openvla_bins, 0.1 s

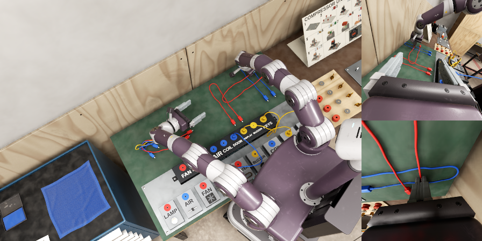R 389 -266 1737, 38 16 91, -60 -71 37, 3. L 71 -54 1481, 77 -53 35, 64 58 -50, 94. Base. Camera 1554, -12 -39 -91

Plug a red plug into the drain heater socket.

121 129 130 128 128 128 0 128 128 128 128 128 128 254 128 128 128
